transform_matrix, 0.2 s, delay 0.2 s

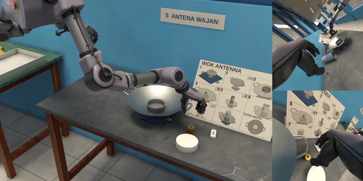R 447 -531 912, 1 1 -100, 90 -44 0, 49, tips 15 13 124, 23 76 125, 5 77 125, -13 77 121, -35 78 109. L 356 172 1069, 39 -38 -84, -27 82 -50, 49, tips 15 -15 124, 23 -79 125, 5 -79 125, -14 -79 122, -35 -80 109. Base. Camera -457 -1244 1642, 55 68 -49, 77 -64 -2
right matrix: 0.439 0.898 0.008 0.447 0.898 -0.439 0.014 -0.531 0.016 0.002 -1.000 0.912; gripper: 0.049; thumb: 0.015 0.013 0.124; index: 0.023 0.076 0.125; middle: 0.005 0.077 0.125; ring: -0.013 0.077 0.121; little: -0.035 0.078 0.109
left matrix: -0.881 -0.274 0.387 0.356 -0.424 0.820 -0.385 0.172 -0.212 -0.503 -0.838 1.069; gripper: 0.049; thumb: 0.015 -0.015 0.124; index: 0.023 -0.079 0.125; middle: 0.005 -0.079 0.125; ring: -0.014 -0.079 0.122; little: -0.035 -0.080 0.109
base: 0.000 0.000 0.000

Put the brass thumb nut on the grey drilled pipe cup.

right matrix: 0.430 0.903 0.001 0.448 0.903 -0.430 0.003 -0.535 0.003 0.000 -1.000 0.860; gripper: 0.044; thumb: 0.015 0.017 0.124; middle: 0.005 0.076 0.125; ring: -0.014 0.077 0.121; little: -0.035 0.077 0.109
left matrix: -0.881 -0.274 0.386 0.356 -0.424 0.820 -0.385 0.172 -0.211 -0.502 -0.838 1.069; gripper: 0.050; thumb: 0.015 -0.014 0.124; ring: -0.014 -0.080 0.122
